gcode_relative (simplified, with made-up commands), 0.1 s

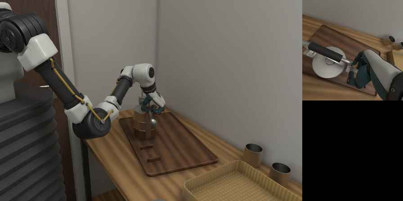R 454 -367 959, -3 35 -94, 62 -72 -30, 13, tips 17 27 107, 17 67 108, 6 44 73, -10 42 63, -22 40 56. Base. Camera -469 -818 1434, 84 41 -37, 45 -89 2

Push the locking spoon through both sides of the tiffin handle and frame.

G91 G1 X-5.5 Y-5.1 Z-3.6 A-0.7 B-2.6 C0.0 S26.5
M100 (thumb) 0.1 -0.9 0.1
M100 (ring) 0.1 0.1 1.5
